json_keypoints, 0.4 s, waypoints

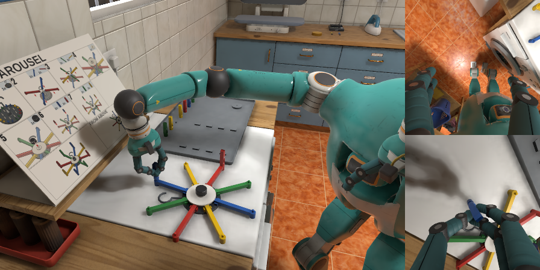R 602 -348 62, -19 -4 -98, -98 -6 19, 0, tips 0 -6 144, 12 14 147, -12 0 143. L 346 136 206, 0 0 -100, 0 -100 0, 126, tips 0 75 145, 12 -74 147, -12 -74 147. Base. Camera 808 272 589, -43 -73 -54, -86 51 -1
{"right": {"points": [625.3, -343.2, 179.5, 612.2, -347.9, 59.9, 592.6, -349.1, 63.8], "thumb": [0.0, -5.5, 144.0], "index": [11.5, 13.8, 147.1], "middle": [-11.5, -0.2, 143.0]}, "left": {"points": [345.5, 135.8, 326.4, 345.7, 62.7, 206.5, 345.6, 208.8, 206.4], "thumb": [0.0, 75.1, 145.4], "index": [11.5, -74.1, 146.5], "middle": [-11.5, -74.1, 146.5]}, "base": [0.0, 0.0, 0.000]}

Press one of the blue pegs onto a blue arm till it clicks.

{"right": {"points": [625.5, -343.7, 165.8, 612.8, -348.4, 46.1, 592.6, -349.7, 50.1], "thumb": [0.0, 11.5, 135.0], "index": [11.5, -13.2, 133.1], "middle": [-11.5, -9.3, 138.0]}, "left": {"points": [346.0, 136.1, 326.2, 346.1, 62.9, 206.3, 346.0, 209.0, 206.1]}, "base": [0.1, 0.0, 0.000]}
